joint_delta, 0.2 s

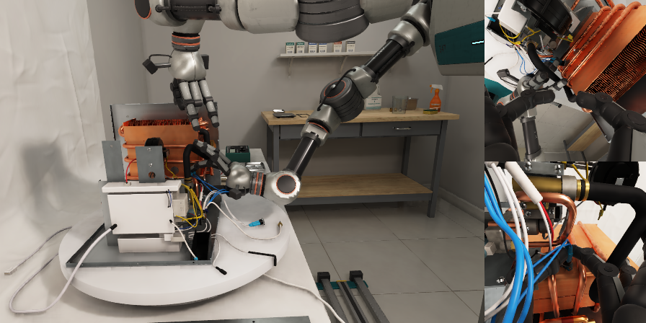R joints 50 -6 -119 32 -46 -69 139, 729 32 232, 99 7 15, -16 12 98, 0, tips 0 -5 141, 23 93 135, 0 11 149, -23 78 145. L joints 76 13 -63 49 -108 83 -16, 732 60 395, 16 -25 -96, 66 -69 29, 24, tips 0 22 129, 23 -102 129, 0 -20 131, -23 -103 129. Torso joints 892. Base. Camera 475 794 475, 16 -95 -26, -99 -16 -3

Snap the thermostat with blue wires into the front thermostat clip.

R499498500496501502500500t500521488i500496502m500454465r500500500 L500499500498500500499501t500500500i500499500m500500500r500500500 B500500500
